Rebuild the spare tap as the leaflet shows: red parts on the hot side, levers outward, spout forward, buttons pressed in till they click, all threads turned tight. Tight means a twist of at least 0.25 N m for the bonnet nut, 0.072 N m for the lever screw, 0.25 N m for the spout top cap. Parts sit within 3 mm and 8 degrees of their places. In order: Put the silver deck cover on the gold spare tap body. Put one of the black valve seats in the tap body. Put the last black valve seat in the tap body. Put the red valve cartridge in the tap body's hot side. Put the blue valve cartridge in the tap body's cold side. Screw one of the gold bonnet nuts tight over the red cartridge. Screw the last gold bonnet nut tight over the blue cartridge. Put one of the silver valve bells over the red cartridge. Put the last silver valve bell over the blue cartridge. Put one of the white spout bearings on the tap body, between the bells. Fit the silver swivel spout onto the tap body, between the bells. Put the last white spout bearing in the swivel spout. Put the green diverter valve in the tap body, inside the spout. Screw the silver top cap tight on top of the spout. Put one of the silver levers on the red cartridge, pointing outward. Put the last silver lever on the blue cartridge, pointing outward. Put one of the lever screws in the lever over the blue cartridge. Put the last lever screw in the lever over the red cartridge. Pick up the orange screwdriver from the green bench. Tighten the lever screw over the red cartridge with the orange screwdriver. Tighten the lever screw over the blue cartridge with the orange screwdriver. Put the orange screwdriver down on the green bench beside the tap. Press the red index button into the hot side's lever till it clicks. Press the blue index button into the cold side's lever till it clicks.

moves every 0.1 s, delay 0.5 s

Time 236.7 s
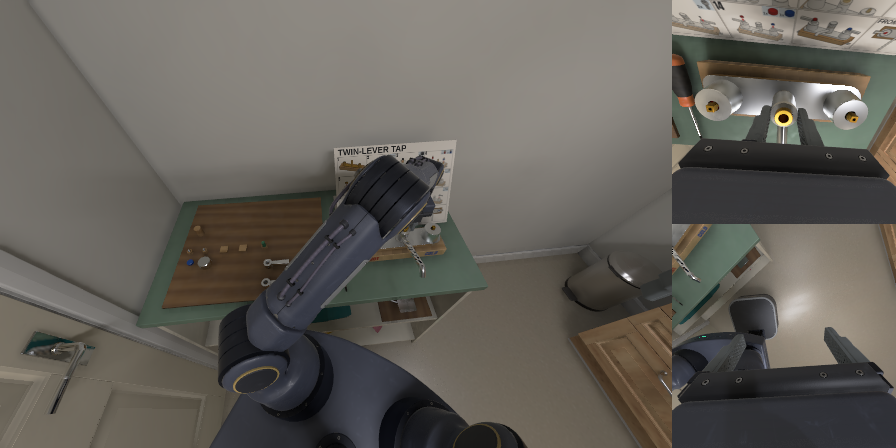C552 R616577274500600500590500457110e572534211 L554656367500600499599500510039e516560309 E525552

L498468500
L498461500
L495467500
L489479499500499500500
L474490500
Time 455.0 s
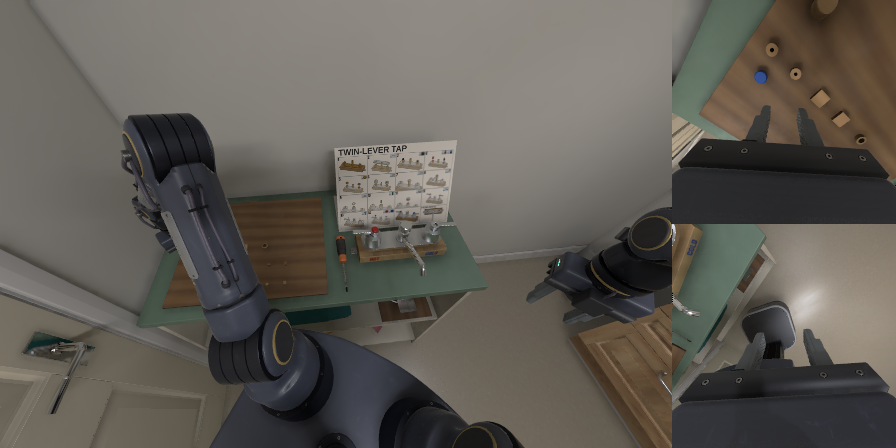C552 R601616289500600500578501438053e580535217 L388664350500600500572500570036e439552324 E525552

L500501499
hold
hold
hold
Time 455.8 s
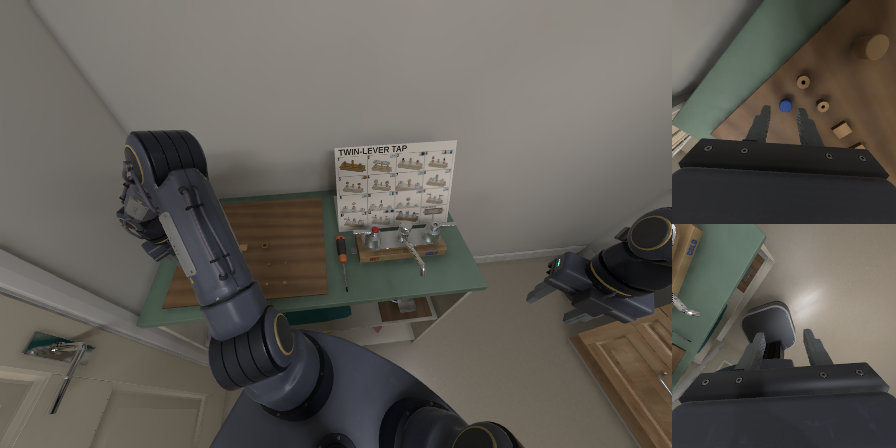C552 R601616289500600500578500438053e580535217 L377671349500600501566500575036e431560329 E525552

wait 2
L500502500
L500506501
L500510501499500500500
L500511500
L500510500
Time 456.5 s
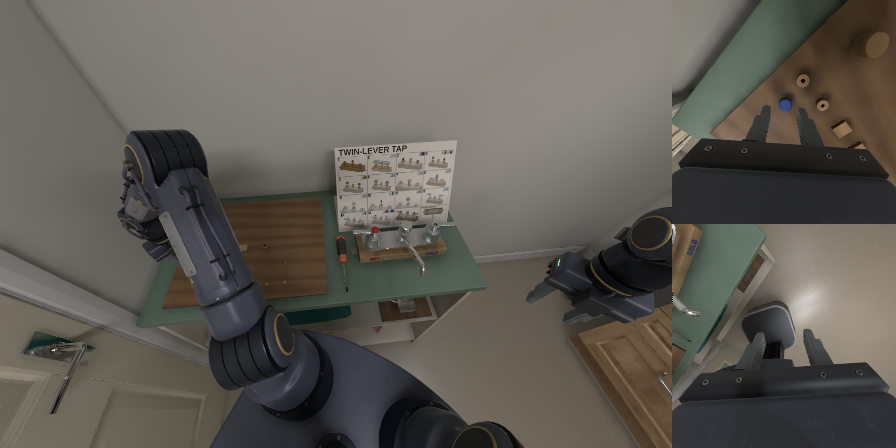C552 R601616289500600500578500438053e580535217 L377671348500600500566500575036e432560329 E525552

L500507499
L500503499
hold
L500499499
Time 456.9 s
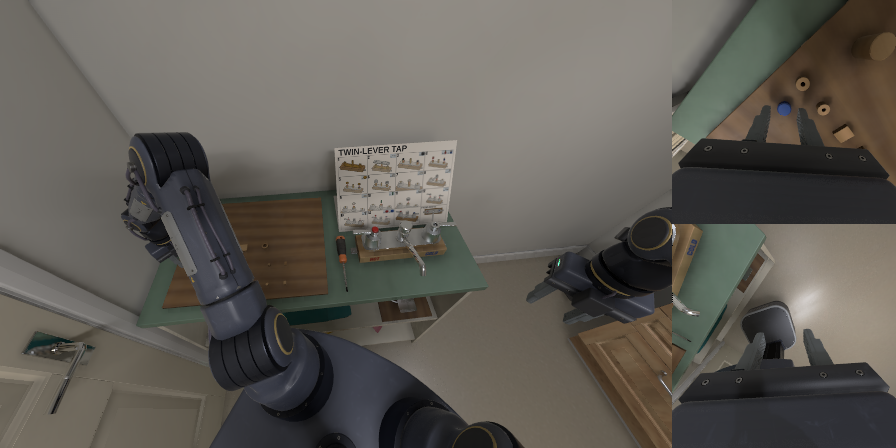C552 R601616289500600500578500438053e580535217 L377674349500600500566500575036e431562331 E525552

L500499499500500500464
hold
hold
hold
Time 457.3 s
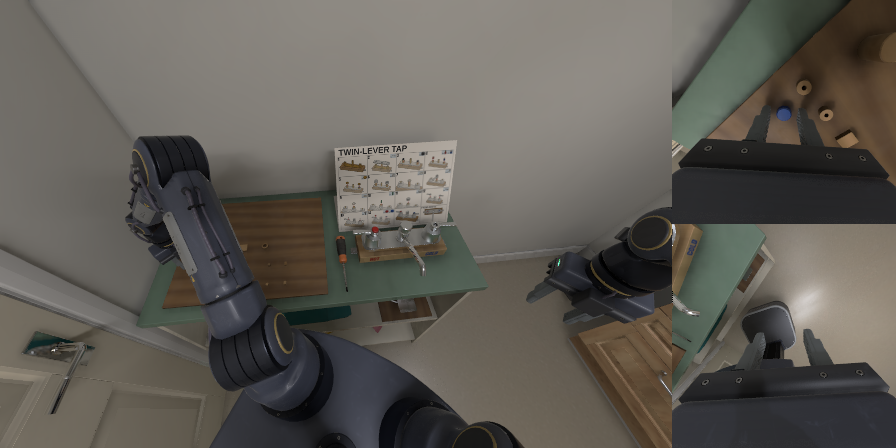C552 R601616289500600500578500438053e580535217 L377678349500600500566500575036e430564332 E525552

hold
hold
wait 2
L503493500e505497500
L509487501501502500500e510491497
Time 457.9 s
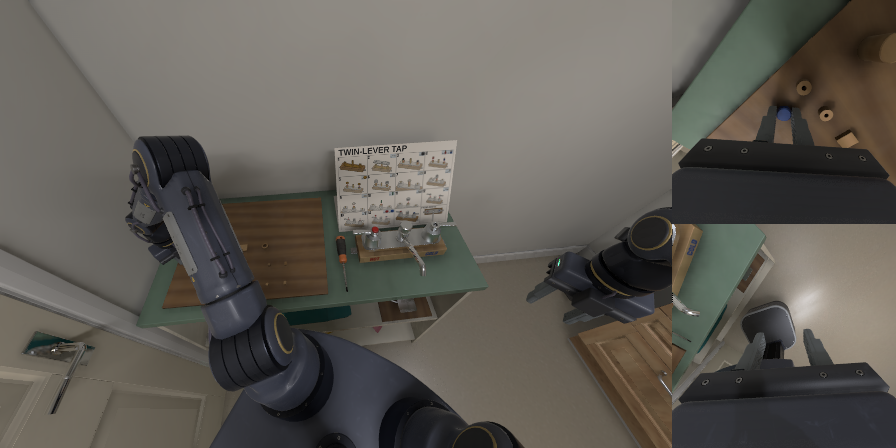C552 R601616289500600500578500438053e580535217 L377678349500600499566500575019e430564332 E525552

L525484505501505500500
L540484508500507500500
L550485511499509500500
L554487512500510500500
L556489513500511500500
L556490513500512500500
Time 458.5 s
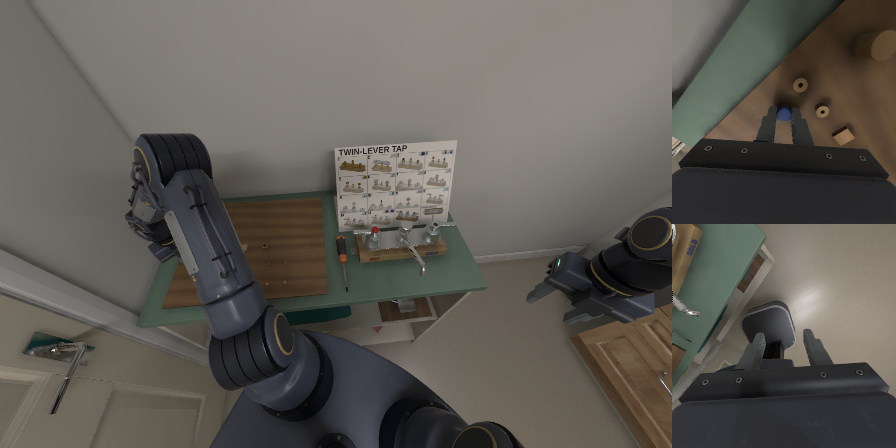C552 R601616289500600500578500438053e580535217 L378676350500600500566500575019e432562332 E525552

L555490512500513500500
L554490512500513499500
L554490512500514499500
L554490513500514500500e528493493
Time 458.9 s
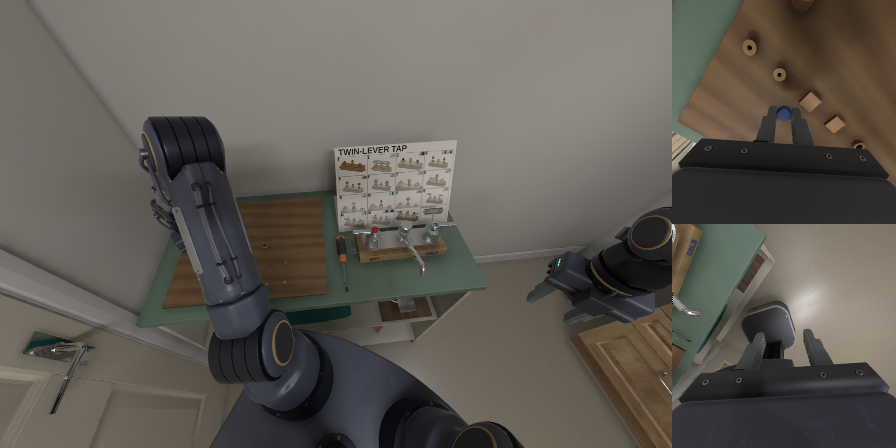C552 R601616289500600500578500438053e580535217 L395670354500600500575500567019e444552327 E525552

L554490513500514500500
L556490513500515500500
L556490513500515499500
L554490512500515499500
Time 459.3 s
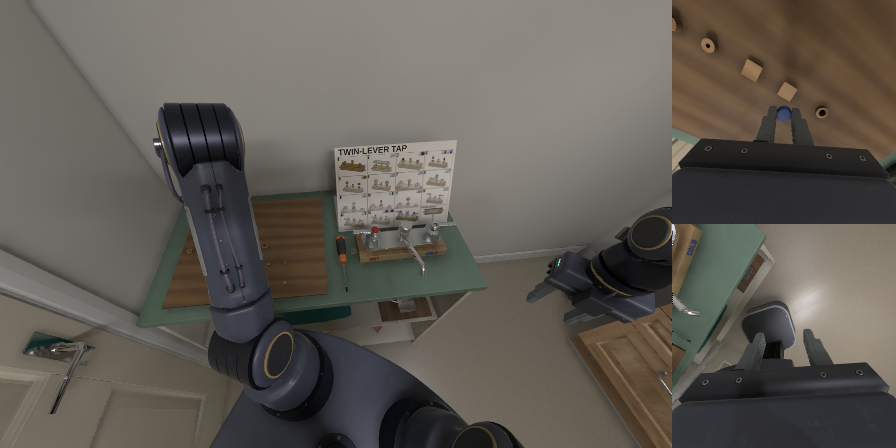C552 R601616289500600500578500438053e580535217 L422665360500600500587500550019e455546322 E525552

L555490512500516500500
L556490511500516500500
L555490509500516500500
L556490508500516499500
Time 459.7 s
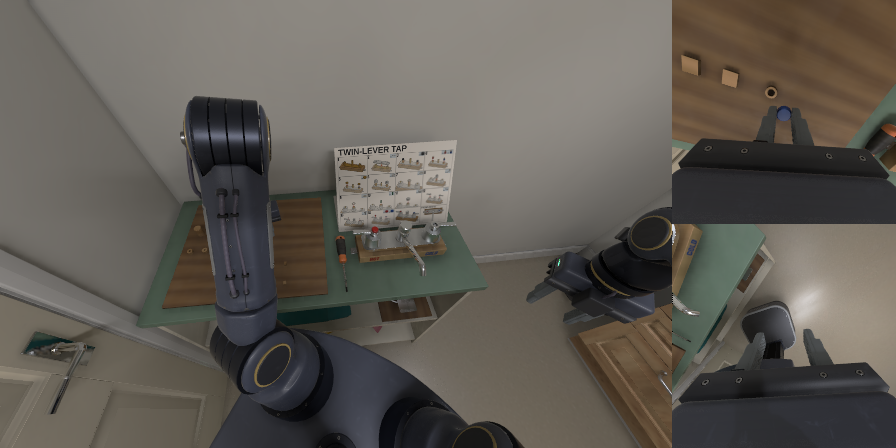C552 R601616289500600500578500438053e580535217 L443661365499600500595501533019e466543318 E525552

L554490505500516499500
L555490504500516500500e524505496
L556490502500516500500e526506496
L556491499500515499500
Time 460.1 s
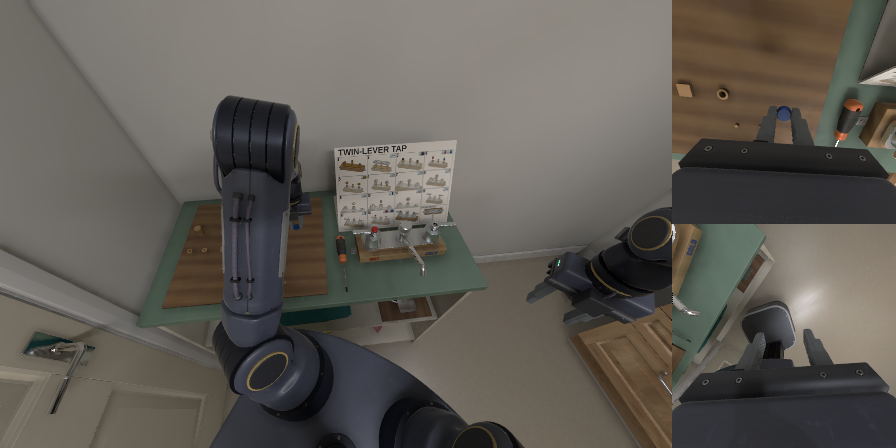C552 R601616289500600500578500438053e580535217 L469657371499600500600501507019e476543316 E525552

L556490498500515499500
L555490497500515500500
L555490496500515500500
L556490495500514499500
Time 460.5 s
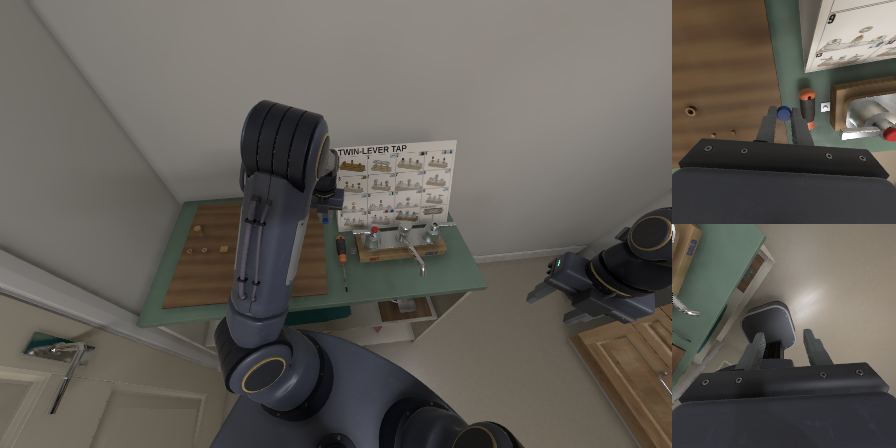C552 R601616289500600500578500438053e580535217 L494653374499600500598501483019e485544314 E525552

L556490495500514499500
L555490495500513500500
L554491495500513500500e527519499
L555491495500512499500
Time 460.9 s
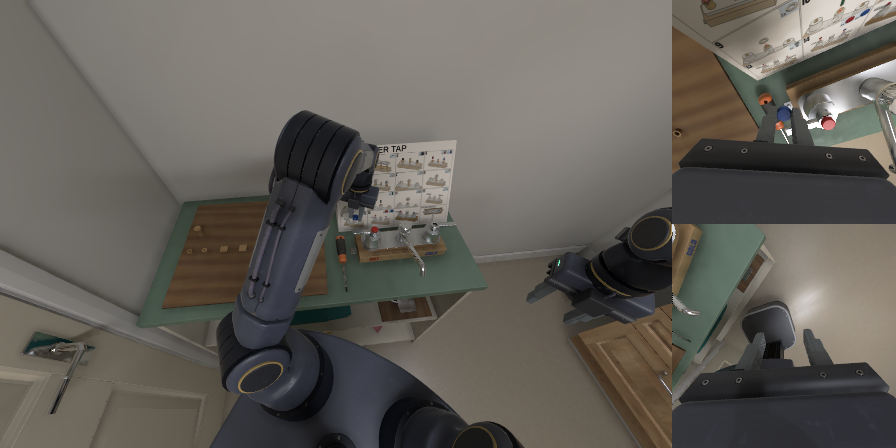C552 R601616289500600500578500438053e580535217 L518649374499600500592501461019e495547313 E525552

L555492496500511499500
L554495496500511499500
L549503496501509499500
L542510496501508500500
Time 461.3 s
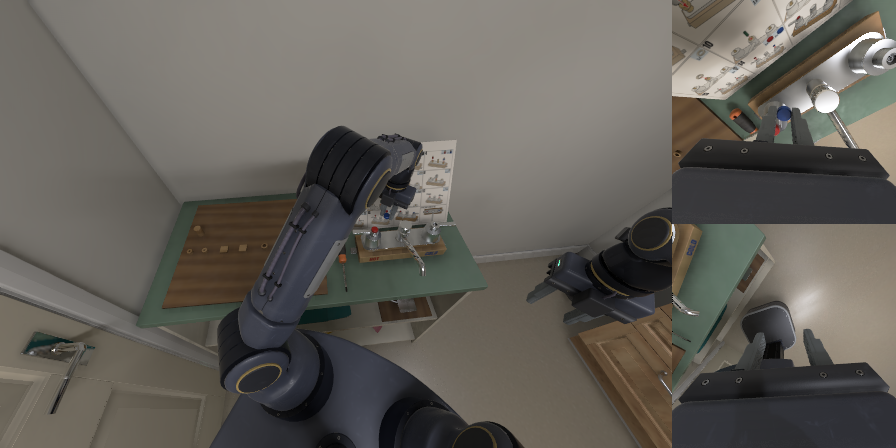C552 R601616289500600500578500438053e579535217 L542644372499600500582501442019e504552312 E525552

L525515498500505500500
L511518499500503499500
L502513500
L499505499
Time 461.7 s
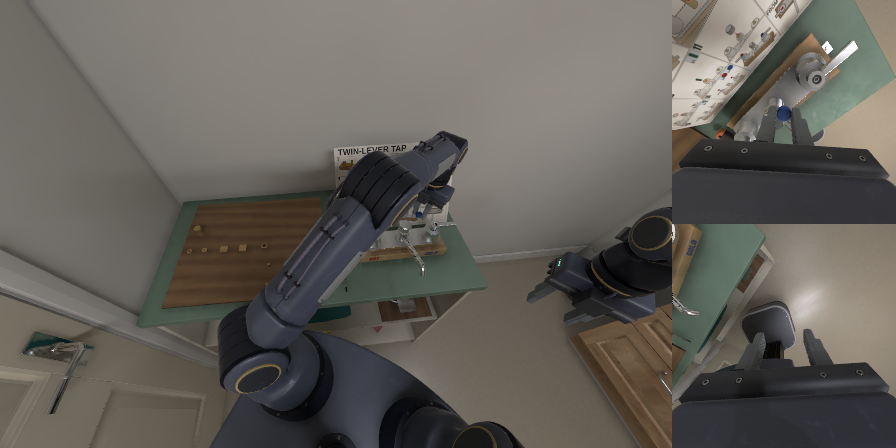C552 R601616289500600500578501438053e579535217 L566641370499600500571500429019e516563314 E525552

hold
hold
hold
L498500500
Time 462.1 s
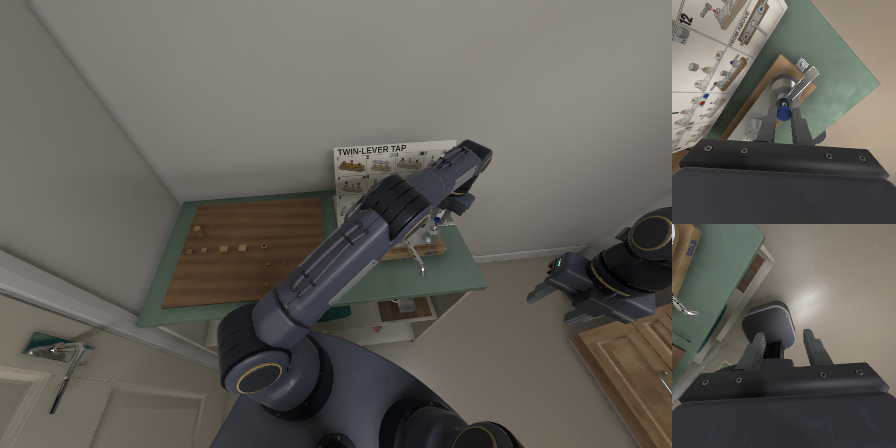C552 R601616289499600500578501438053e579535217 L579647369499600500564501423019e523575316 E525552

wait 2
L498501500
L498503500499501500500
L498504500
L498504500
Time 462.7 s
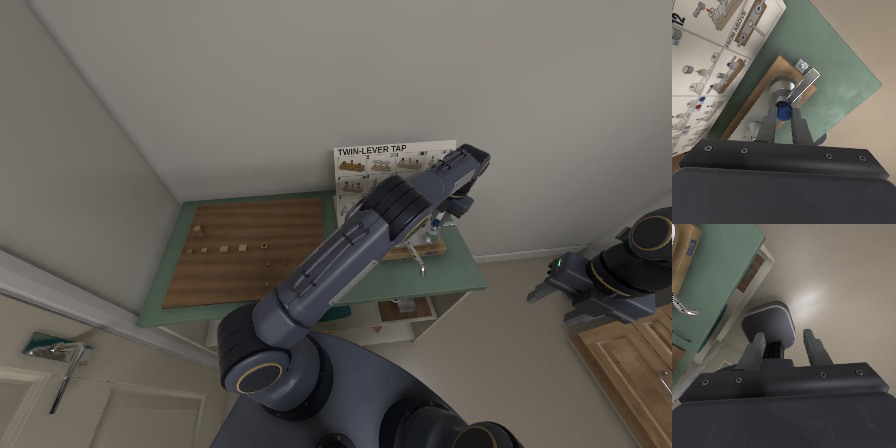C552 R601616289499600500578501438053e579535217 L579649369500600500564500423019e523575316 E525552

L499503499
L498503499
L498504500
L498505500
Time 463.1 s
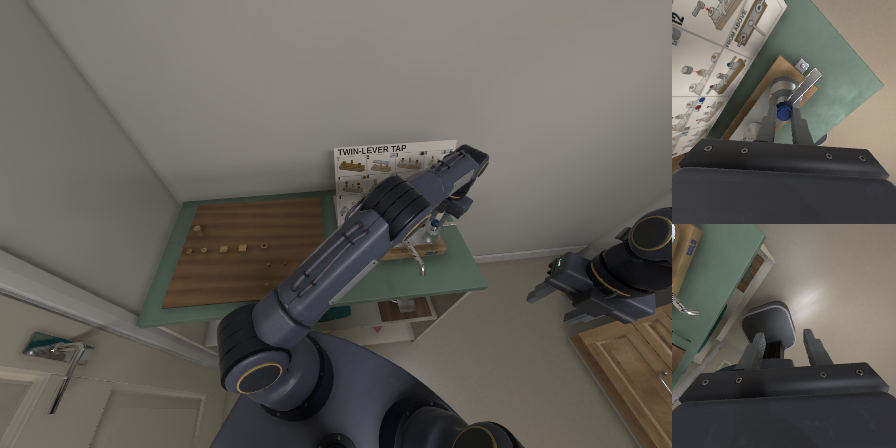C552 R601616289499600500578501438053e579535217 L579650369499600500564500423019e523576317 E525552

hold
L498505499
hold
hold
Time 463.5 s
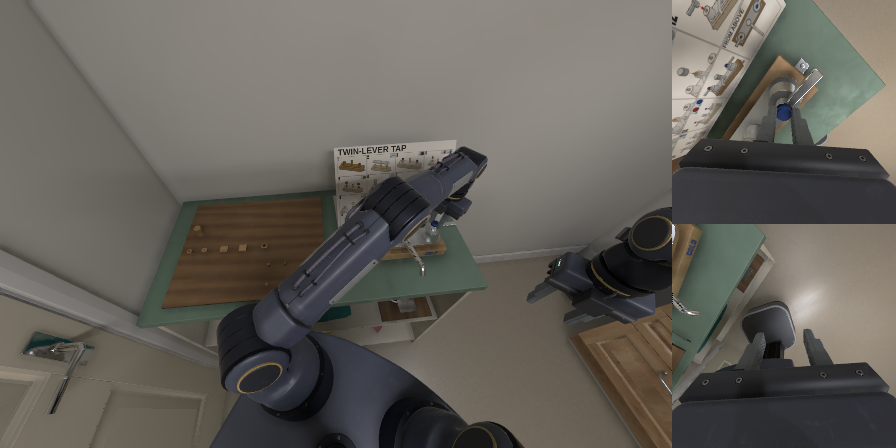C552 R601616289499600500578501438053e579535217 L579651369500600499563500423019e523576317 E525552

L498503499
L498501499500499500512
L498500499
L498500499500500500500
hold
L498498500
L498493500
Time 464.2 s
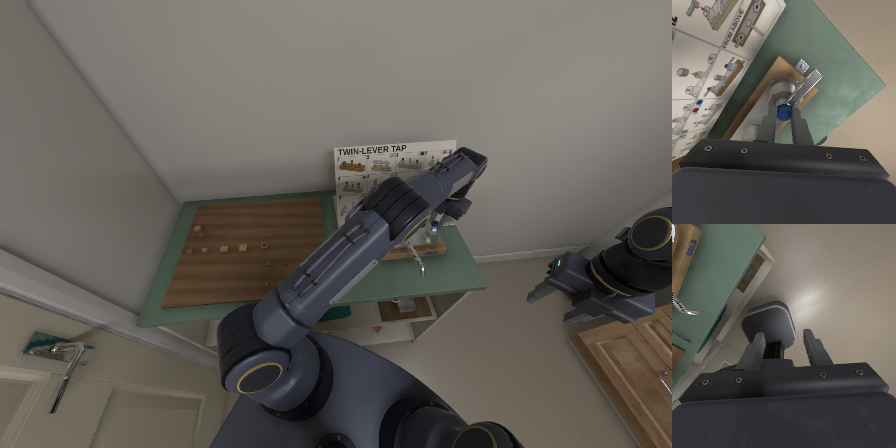C552 R601616289499600500578501438053e579535217 L579652369500600500563500423019e523576317 E525552

L496486499
L486481496500498500500
L474479492500496500500
L463478489500495500500
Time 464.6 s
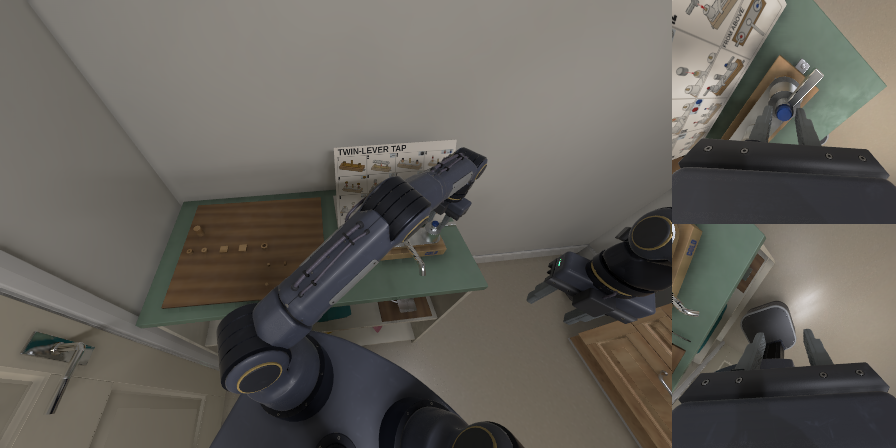C552 R601616289499600500578501438053e579535217 L579652369499600500564500423031e523576317 E525552

L455477487500493500500e475458481
L451478487500492500500
L452480487500492500500
L450481487500491500500
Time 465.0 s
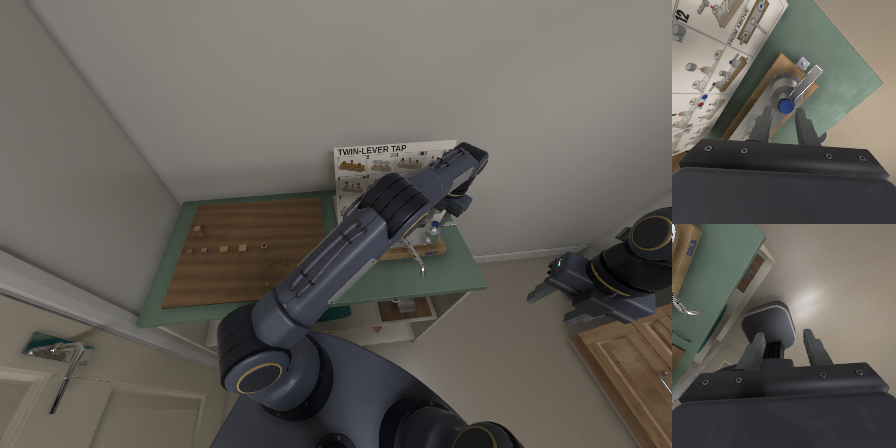C552 R601616289499600500578501438053e579535217 L578648369500600500564500423031e521572316 E525552

L451481486500491500500
L451481486500490501500
L451481486500490501500
L451481486500490501500
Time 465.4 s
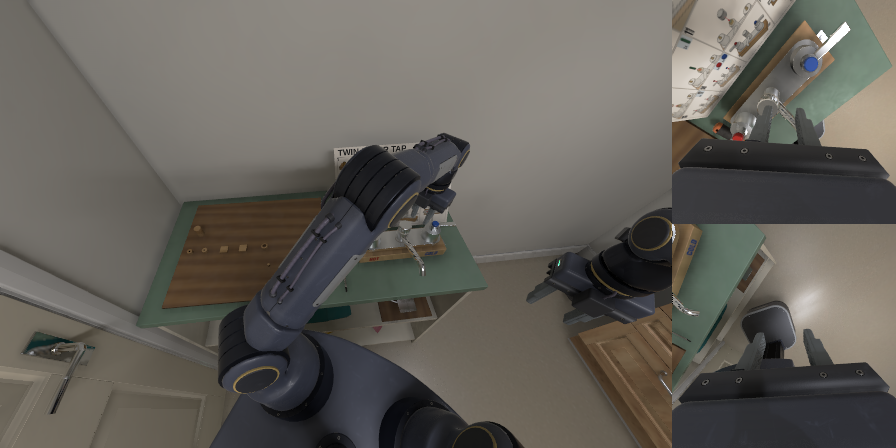C552 R601616289499600500578501438053e579535217 L560638364500600500572500430031e510554308 E525552

L450480486499490500500
L452481487499491500500e461486482
L451481487500491501500
L450481486500491501500
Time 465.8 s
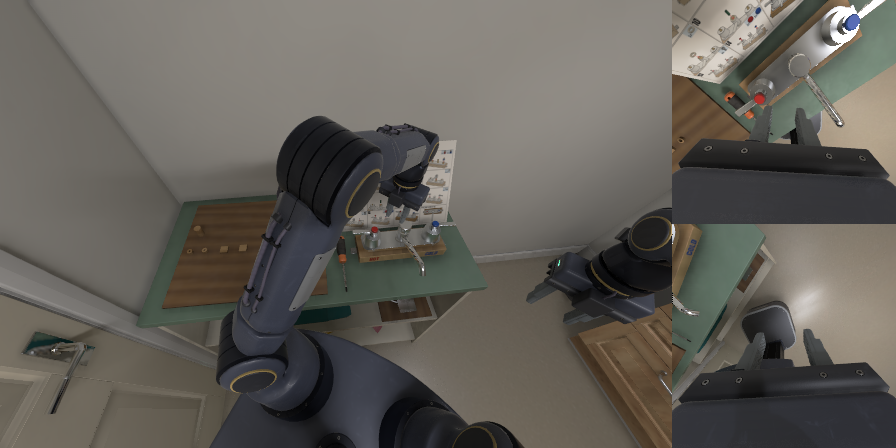C552 R601616289499600500578501438053e580535217 L539630358500600500581500441031e495541300 E525552

L451482487500492501500
L452483487500493501500
L456487488500494500500
L465493491500495500500
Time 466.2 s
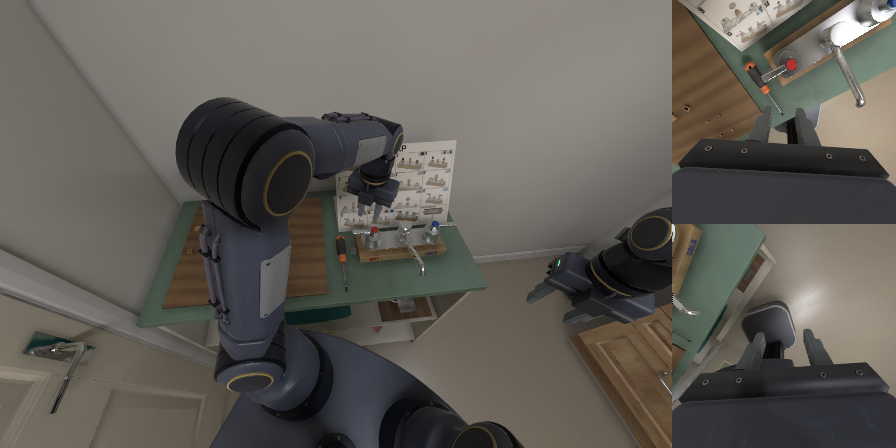C552 R601616289499600500578501438053e580535217 L518622353501600500588499453031e477533293 E525552

L476500494500497501500
L488505496
L496508498500499501500
L499506499
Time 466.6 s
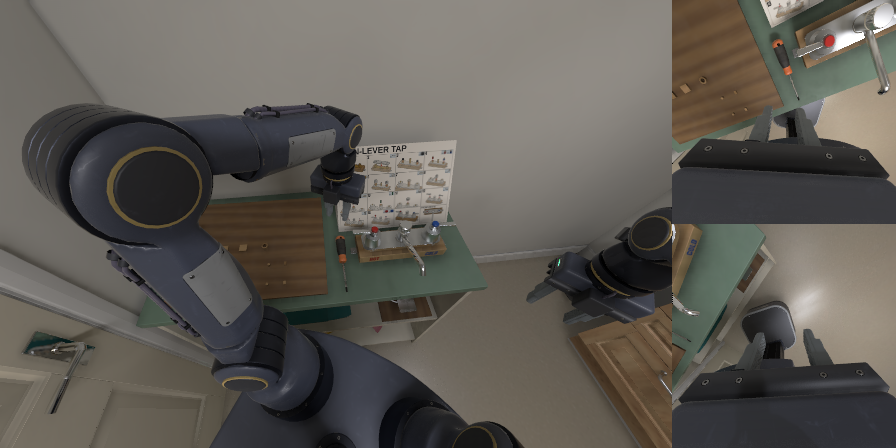C552 R601616289499600500578501438053e580535217 L498615347500600500593500464031e455531286 E525552

hold
hold
hold
hold
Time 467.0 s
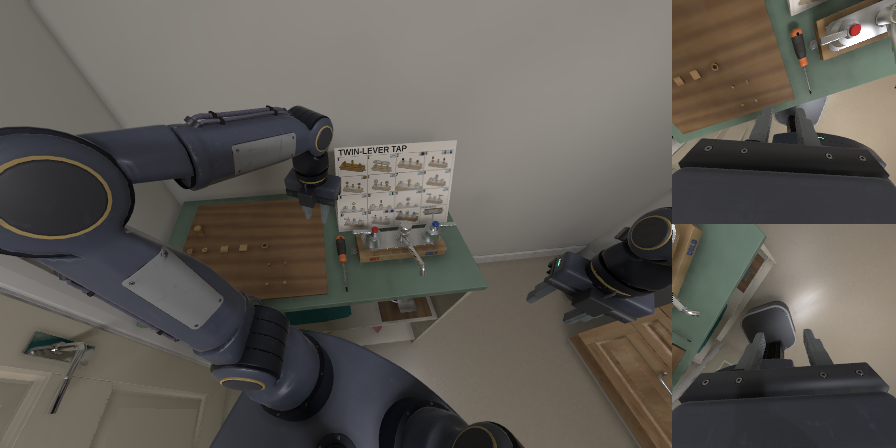C552 R601616289500600500578500438053e580535217 L487615344500600500595500468031e440534285 E525552

hold
hold
hold
hold
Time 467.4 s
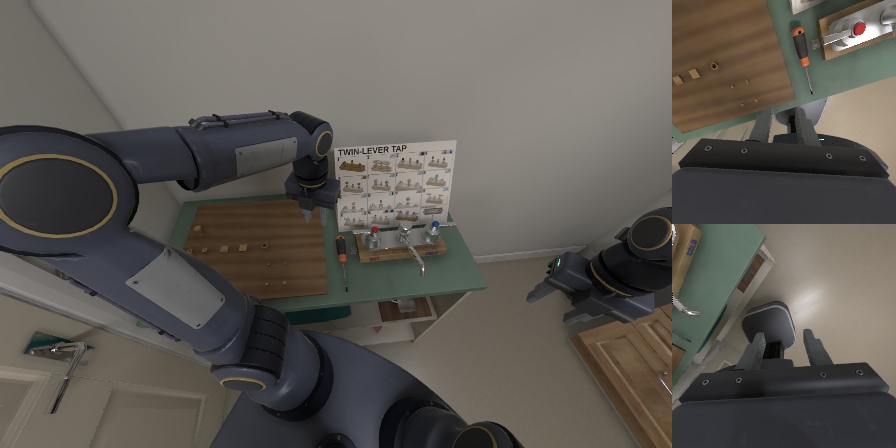C552 R601616289500600500578500438053e580535217 L487616344500600500595500469031e441533285 E525552

hold
hold
hold
hold
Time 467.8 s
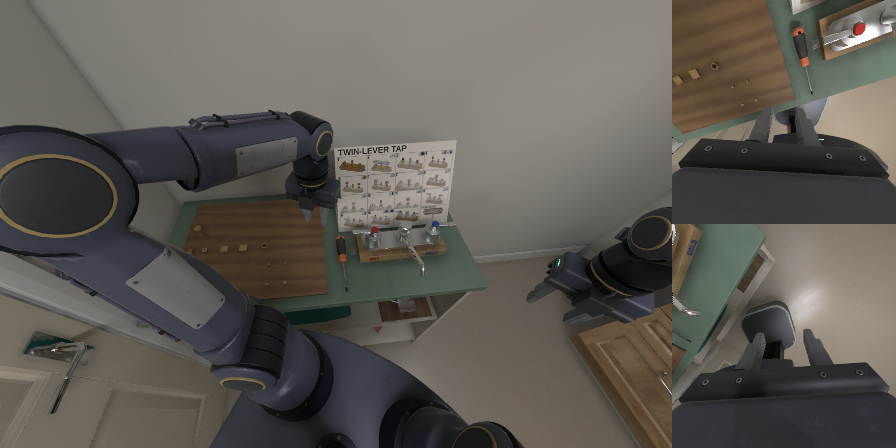C552 R601616289500600500578500438053e580535217 L487616344500600500595500469031e441533285 E525552

hold
hold
hold
hold
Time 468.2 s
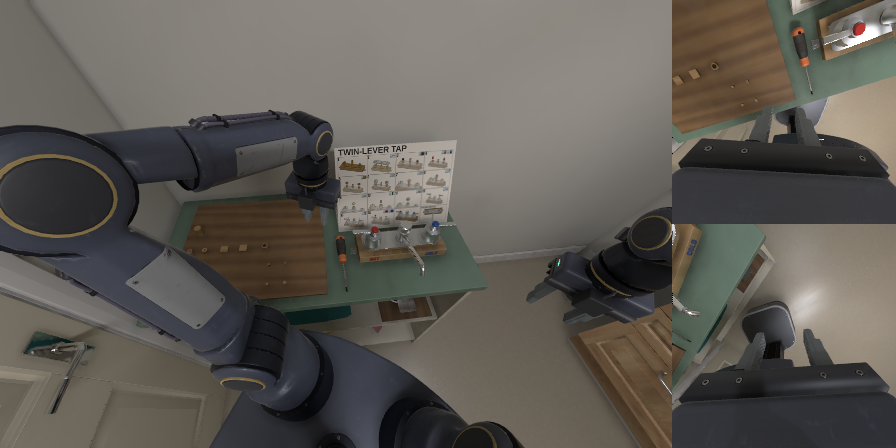C552 R601616289500600500578500438053e580535217 L487616344500600500595500469031e441533285 E525552

done
